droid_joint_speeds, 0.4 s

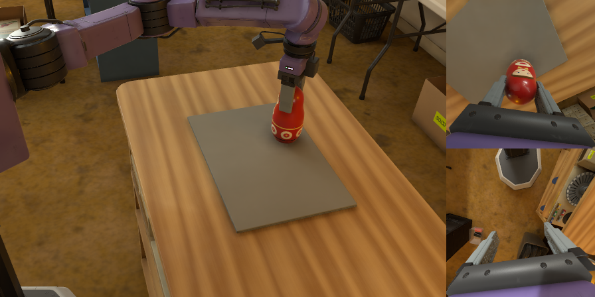R joints 151 25 62 113 -10 -93 95, 356 -47 253, 0 0 -100, 0 100 0, 94. L joints 104 98 87 76 -51 -123 38, 357 690 119, 0 0 -100, -30 95 0, 58. Torso joints 702. Base. Camera 871 -113 768, -50 57 -65, 72 69 4

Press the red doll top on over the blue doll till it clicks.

[0.00, 0.00, 0.00, 0.00, 0.00, 0.00, 0.00, 0.00, 0.01, -0.02, 0.03, -0.02, 0.03, -0.07, 0.03, 0.48, 0.001, 0.000, 0.000, 0.000]
